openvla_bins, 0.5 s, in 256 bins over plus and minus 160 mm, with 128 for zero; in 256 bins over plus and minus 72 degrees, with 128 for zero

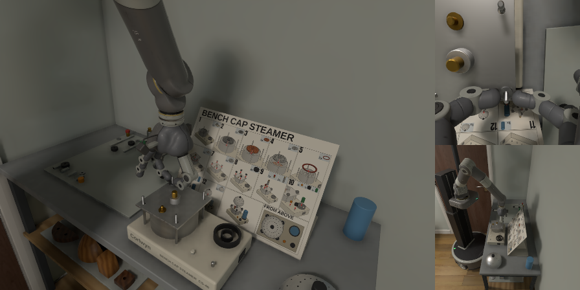R -122 100 716, -7 89 46, -78 -33 53, 14, tips 0 -21 158, 30 101 174, 0 16 160, -30 101 174. Base. Camera 1342, 7 -89 -45

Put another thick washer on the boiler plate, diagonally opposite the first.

128 128 128 128 128 128 40 128 127 128 128 144 116 128 130 128 128 144 116 128 128 128
